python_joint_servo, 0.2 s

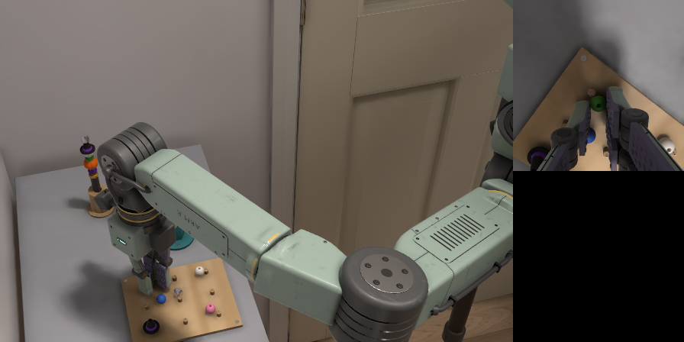R joints -22 100 87 93 80 93 -5, 715 -233 31, 0 0 -100, -92 -40 0, 13. Torso joints 571. Base. Camera 930 478 914, -36 -64 -68, -87 49 0
arm.servo_j([-0.376, 1.746, 1.514, 1.616, 1.395, 1.618, -0.093])
arm.gripper.move(0.013)
torso.move(0.571)
base.move(0.000, 0.000, 0.000)

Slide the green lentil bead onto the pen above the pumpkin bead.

arm.servo_j([-0.366, 1.791, 1.473, 1.593, 1.350, 1.661, -0.091])
arm.gripper.move(0.009)
